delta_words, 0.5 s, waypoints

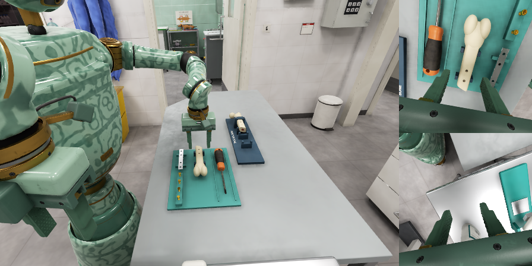R -188 244 153, 0 100 0, 100 0 -9, 51. L -14 424 576, 0 100 1, -100 0 -4, 55. Base. Camera 1345, -2 54 84, 100 3 0

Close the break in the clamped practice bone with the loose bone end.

R right 0 tipaway 0 L left 1 down 49 near 8 tipaway 0 B500500500
